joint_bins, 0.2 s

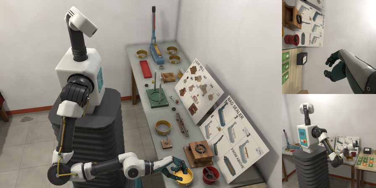R joints -14 42 119 17 -15 -34, 498 -351 279, 85 -32 -42, 48 80 36, 17, tips 15 31 124, 23 63 125, 6 63 125, -10 40 66, -21 39 60. Torso joints 429. Base. Camera 393 -932 1215, -10 76 -65, 99 12 0

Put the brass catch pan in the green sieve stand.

141 108 119 165 102 133 47 128 128 128 128 128 128 128 128 128 128 128 128 128 128 128 128 128 128 128
